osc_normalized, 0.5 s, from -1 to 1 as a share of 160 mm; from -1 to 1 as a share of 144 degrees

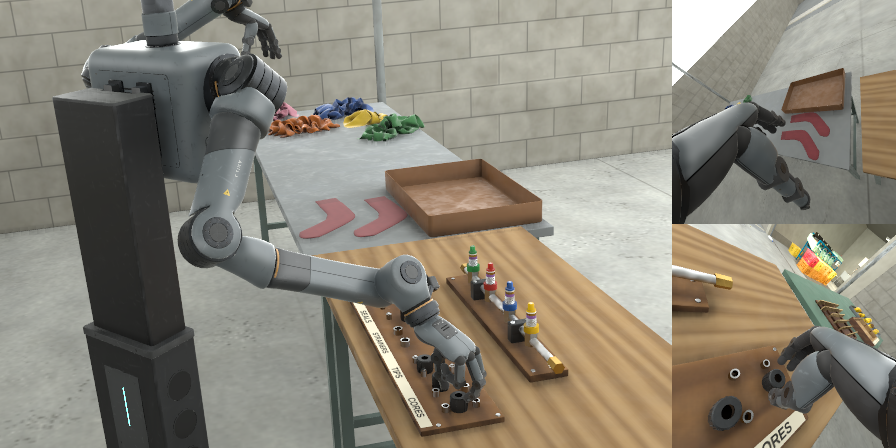R 111 -600 45, -1 0 -100, -5 -100 0, 39, tips 17 19 123, 26 74 125, 6 75 125, -13 40 67. L 560 230 531, 0 0 -100, -100 0 0, 96, tips 17 13 122, 29 -106 123, 6 -107 125, -18 -107 121. Base. Camera -1036 -1279 841, 73 59 -34, 61 -79 -7

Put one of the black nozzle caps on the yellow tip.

[0.008, -0.003, -0.097, 0.000, 0.000, 0.000, 0.52, 0.000, 0.051, 0.004, -0.009, -0.070, -0.003, 0.000, -0.060, 0.000, 0.000, 0.000, 0.000, 0.000, 0.000, 0.000, 0.000, 0.000, 0.000, -1.00, 0.000, 0.000, 0.000, 0.000, 0.000, 0.000, 0.000, 0.000, 0.000, 0.000, 0.000, 0.000, 0.000, 0.000, 0.000]
